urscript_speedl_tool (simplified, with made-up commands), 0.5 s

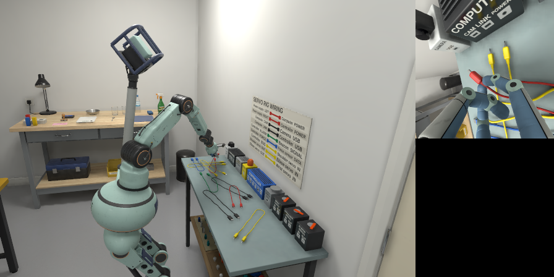R 83 730 1789, 33 78 52, -50 62 -61, 14, tips 0 28 101, 8 -1 143, -9 -1 143. Base. Camera 795, 1 32 95, 100 -3 0

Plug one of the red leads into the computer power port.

speedl(in_tool([0.102, 0.013, -0.011, -0.05, 0.49, 0.52]), a=5)
rq_move(225)
set_thumb([0.000, 0.000, 0.000])
set_index([0.000, 0.000, 0.000])
set_middle([0.000, 0.000, 0.000])
set_base([0.000, 0.000, 0.000])
